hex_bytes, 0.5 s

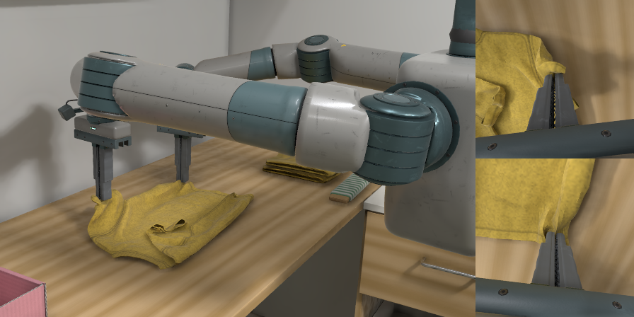R -125 534 1576, 0 100 0, -92 0 39, 2. L -277 489 1311, 0 100 0, -81 0 59, 3. Base. Camera 1372, 1 29 96, 100 -4 0

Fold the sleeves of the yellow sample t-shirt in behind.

7FD7407B3800800800F5179C60F7198027FE604FFF800800800
